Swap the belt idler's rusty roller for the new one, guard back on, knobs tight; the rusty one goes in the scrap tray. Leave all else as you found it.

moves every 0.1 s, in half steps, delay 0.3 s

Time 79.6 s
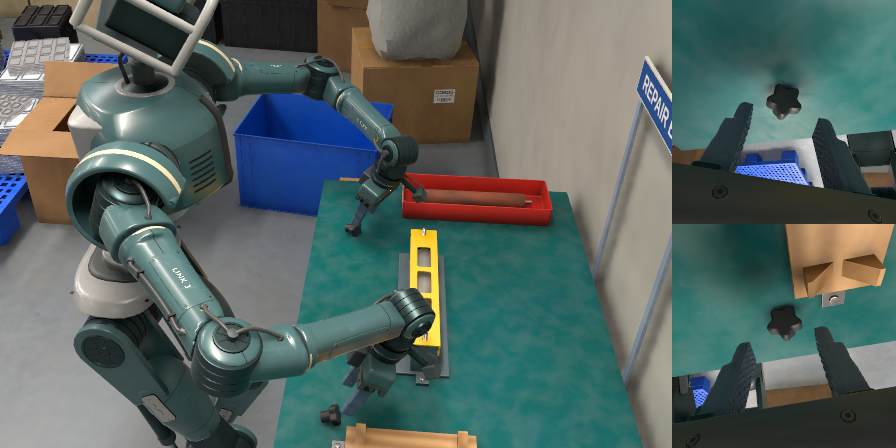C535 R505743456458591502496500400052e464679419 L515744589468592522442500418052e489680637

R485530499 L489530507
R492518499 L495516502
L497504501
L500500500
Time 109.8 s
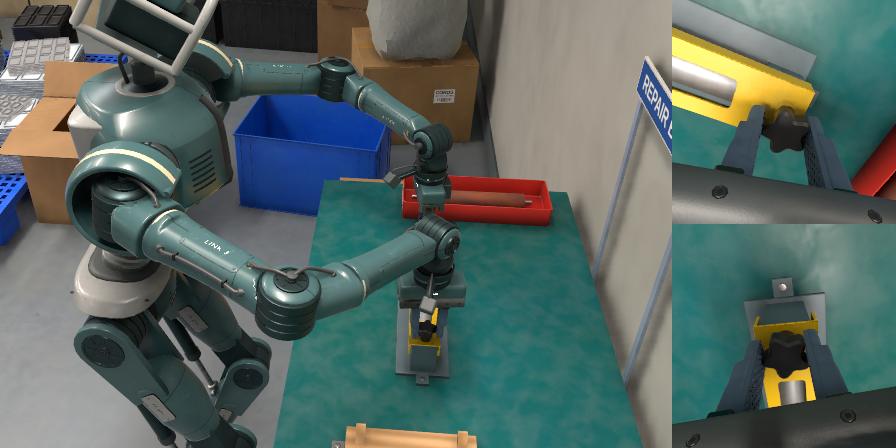C535 R542733486501600500401501517033e484671438 L548734566500600500513500599033e500672623

L500500500500504500500
hold
R499500502500500500517 L500500500500500500517
hold
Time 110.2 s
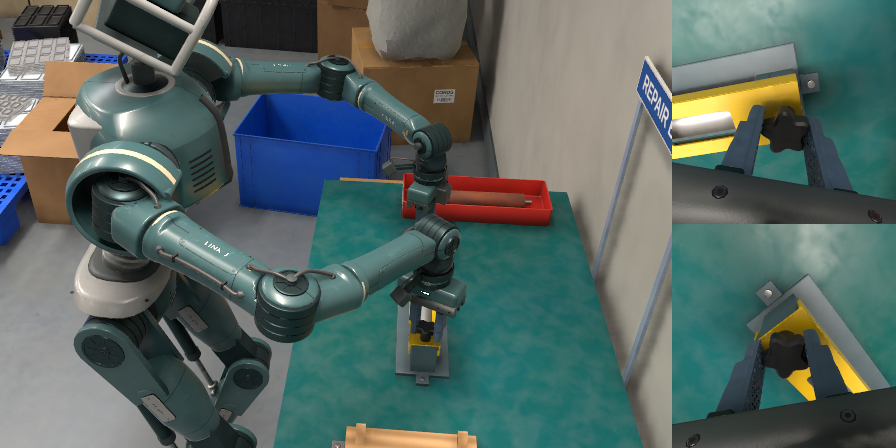C535 R542733486501600500415501552033e484672438 L548734566500600500549500587033e500672623

hold
hold
R501500498499492502500 L500500500500492500500
R500500500499454502500 L500500500500456500500
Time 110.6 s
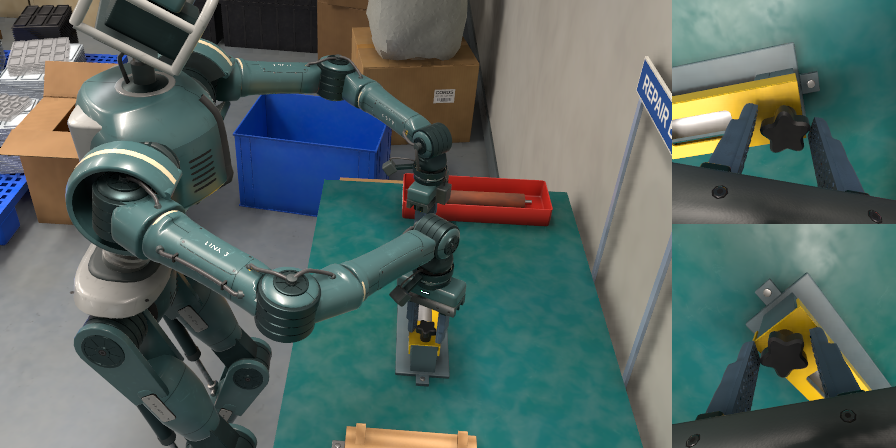C535 R542733487501600500415501552050e484672438 L548734566500600500549500587050e500672623

R500500500500414500500 L500500500500416500500
R500500500502398501500 L500500500500396500500
R500500500500394500500 L500500500498392499500
R500500500500392500500 L500500500498390499500
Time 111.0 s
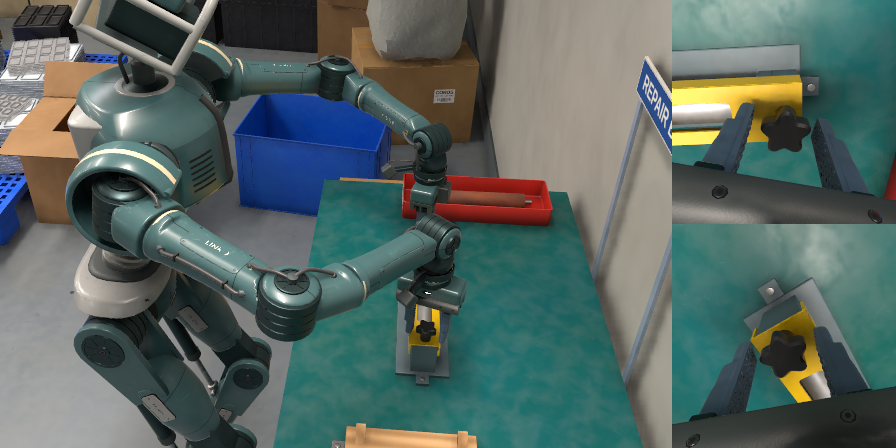C535 R542733487500600499402500521050e484672439 L548734566500600500518500598050e500672623

R500500500500392500500 L501500503500392500500
R500500500500394500500 L502498501500394500500
R500500500500394500500 L500500500500394500500
R500500500501392503500 L500500500498392499500
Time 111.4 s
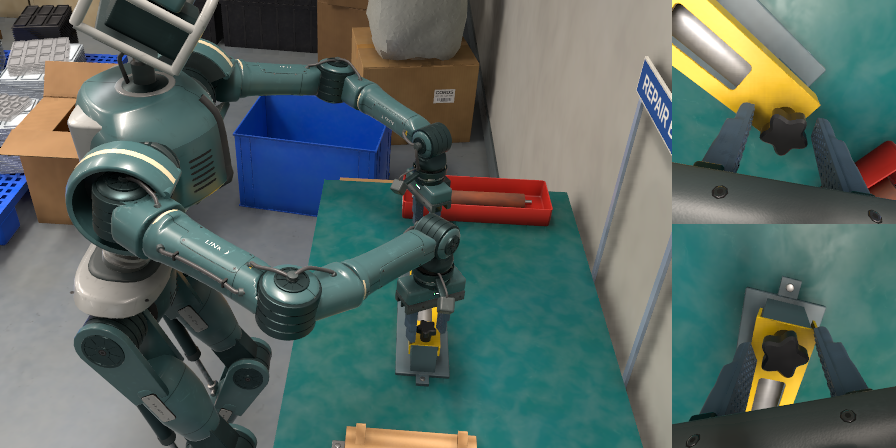C535 R542733487500600499417500444050e484671438 L548733566500600500441500581050e499673623

R499500502501392503500 L500500500498390499500
R499500502500392500500 L500500500500392500500
R500500500500392500500 L500500500500392500500
R500500500500392500500e499492497 L500500500500392500500
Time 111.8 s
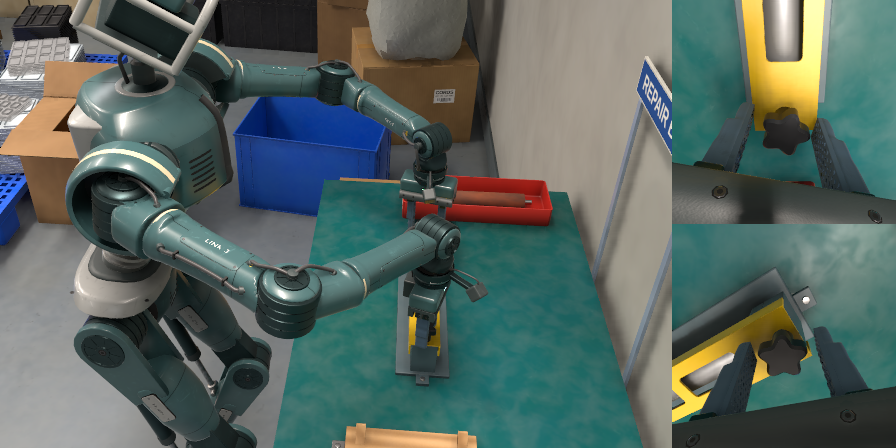C535 R542733487500600500482500402050e485670439 L548733566501600500401501513050e499675623

R500500500502394501500 L500500500498394499500
R500498500502392501500 L500500500498392499500
R500500500500392500500 L501500503500392500500
R500500500500392500500 L499500502499392502500
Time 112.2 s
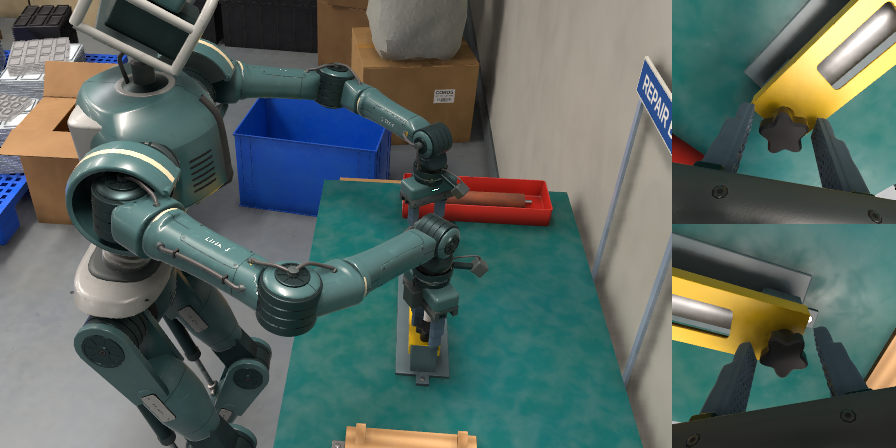C535 R542733487500600500559500419050e485669438 L548733566500600500422500437050e499677622

R499500502500392500500 L500500500500392500500
R499500502499394502500 L502500501500394500500
R500500500499392502500 L500500500500392500500
R500500500502392501500 L500500500500392500500
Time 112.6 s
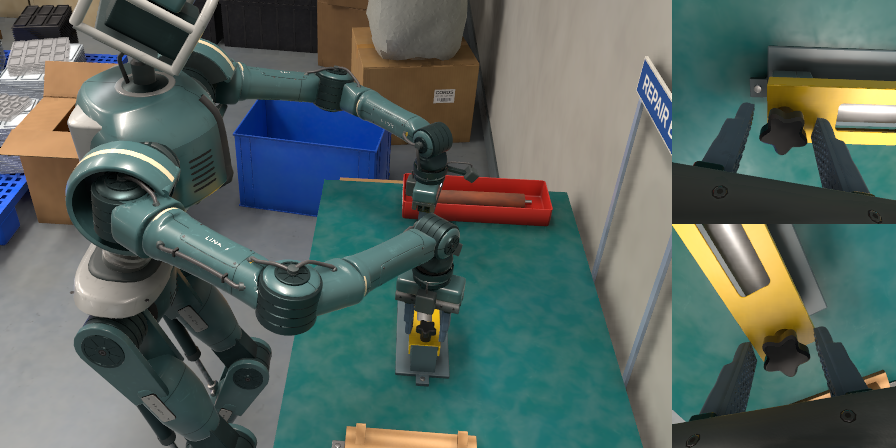C535 R542733487501600500599499487050e485669438 L548733566500600500492500400050e498679622

R500500500502394501500 L500500500500392500500
R498500499500394500500 L501498498500392500500
R500500500500392500500 L500500500500392500500
R500500500500392500500 L500500500500392500500
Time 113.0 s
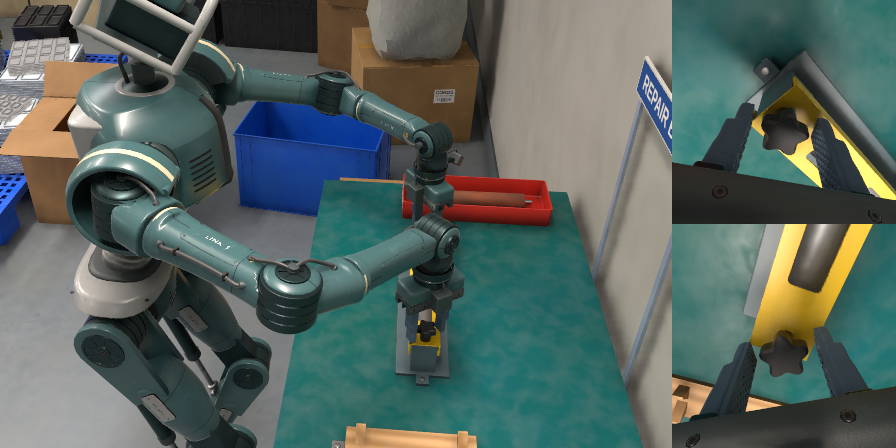C535 R542733487500600500578500562050e485668438 L549733566500600500566500425050e498681622

R500500500499394502500e500490500 L500500500498394499500
R500500500499392502500 L500500500498392499500
R500500500500398500500 L499500502500398500500
R499500502500438500500 L500500500500438500500
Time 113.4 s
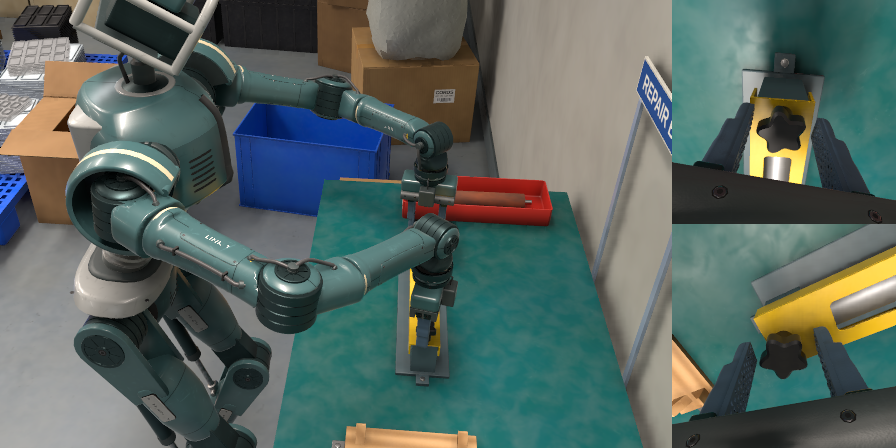C535 R541733487500600500510500600050e485667438 L549733566500600500600500496050e497684621

L500500500500478500500
hold
R500500500500500500460 L500500500500500500460
R500500500500500500460 L500500500500502500460
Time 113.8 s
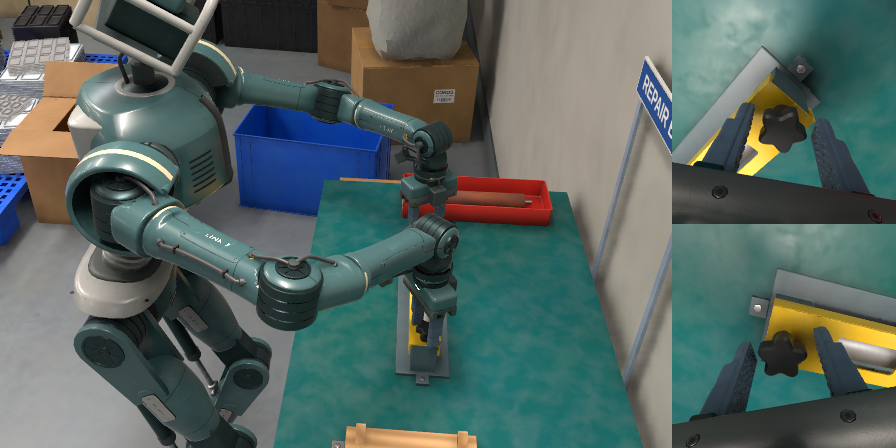C535 R541733487500600499462501592050e485667439 L549733566501600500590500544050e497685620

R500500500500500500460 L500500500500502500460
R500500500500500500463 L500500500500500500463
hold
hold
